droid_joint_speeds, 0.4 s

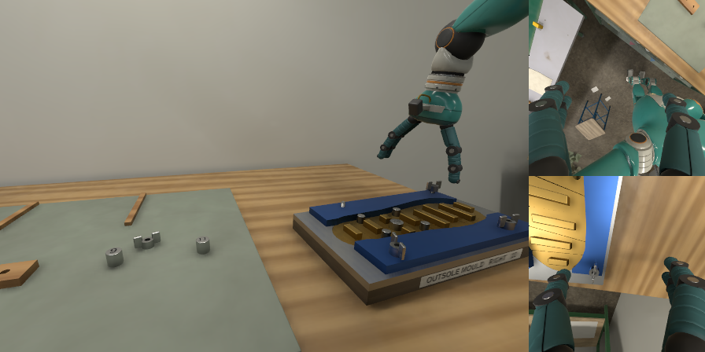R joints 20 122 -50 85 136 -50 -20, 311 -676 942, 15 -1 -99, 97 -20 15, 126, tips 0 -76 145, 12 73 147, -12 74 146. L joints 170 87 -118 93 -48 116 -52, 327 330 1317, 0 0 -100, 0 -100 0, 126, tips 0 75 145, 12 -74 147, -12 -74 147. Torso joints 469. Base. Head -46 16. Camera 173 -67 1066, 67 -69 -28, -72 -70 0

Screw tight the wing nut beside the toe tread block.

[0.09, 0.00, -0.04, 0.02, 0.02, 0.08, -0.38, 0.00, 0.000, 0.000, 0.000, 0.000, 0.000, 0.000, 0.000, 0.000, 0.000, 0.00, 0.00, 0.00, 0.00, 0.00, 0.00, 0.00, 0.00, 0.000, 0.000, 0.000, 0.000, 0.000, 0.000, 0.000, 0.000, 0.000, 0.000, 0.000, 0.000, 0.000, 0.00, 0.00]
